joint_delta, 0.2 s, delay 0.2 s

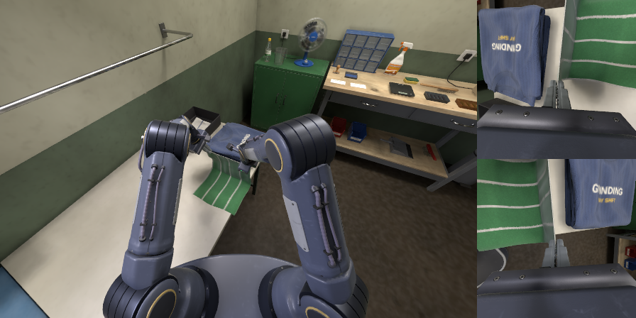R joints -44 52 -31 97 -7 20 -37, 559 -38 976, 43 2 -90, 83 -41 38, 2. L joints -20 61 -44 67 50 55 -150, 656 155 976, 24 -36 -90, -83 41 -38, 2. Torso joints 593. Base. Head 0 49. Camera 52 0 1604, 66 0 -75, 0 -100 0

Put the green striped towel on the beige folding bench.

R429535465572507428557501 L513462533614521424406502 B500500500 E501500
